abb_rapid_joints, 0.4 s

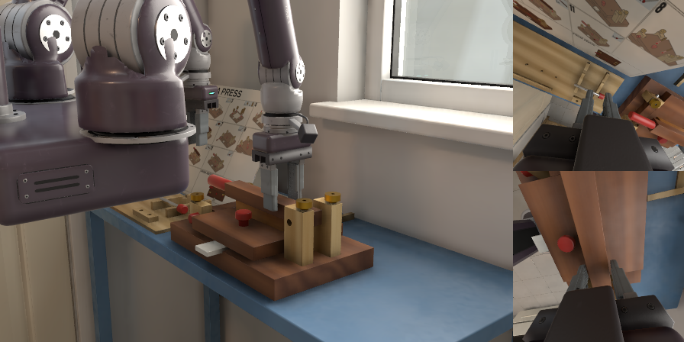R joints -25 28 38 92 -2 22 -63, 396 -35 118, 1 -1 -100, 100 0 1, 44. L joints 20 25 35 87 -1 34 -2, 437 328 168, -1 0 -100, 30 -95 0, 21. Torso joints 762. Base. Camera -212 -791 409, 57 78 -24, 81 -59 -1
T_ROB_R: MoveAbsJ [-25.1,27.7,37.9,92.2,-2.4,22.0,-62.6], vmax, fine, tool0;
T_ROB_R: g_MoveTo 43.9;
T_ROB_L: MoveAbsJ [20.1,25.2,34.6,86.6,-0.5,34.1,-2.1], vmax, fine, tool0;
T_ROB_L: g_MoveTo 20.7;
Set_torso [762.0];
Set_base [0.0,0.0,0.0];

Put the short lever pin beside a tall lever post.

T_ROB_R: MoveAbsJ [-23.1,19.3,35.2,97.1,-1.4,28.4,-61.3], vmax, fine, tool0;
T_ROB_L: MoveAbsJ [22.4,26.3,41.4,90.7,0.0,21.8,43.0], vmax, fine, tool0;
T_ROB_L: g_MoveTo 26.8;
Set_base [-0.1,0.1,0.0];
